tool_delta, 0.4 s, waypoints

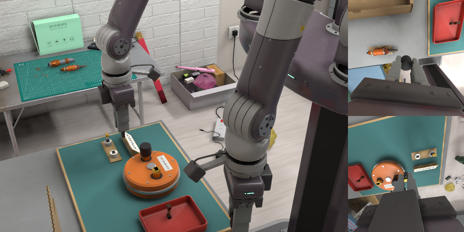R -138 606 872, 0 100 1, -40 -1 92, 11. L 109 588 543, 0 100 -1, -7 1 100, 27. Base. Camera 755, -1 56 83, 100 1 0

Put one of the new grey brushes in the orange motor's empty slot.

R469412501501500500489 L500500500500500500473 B500500500
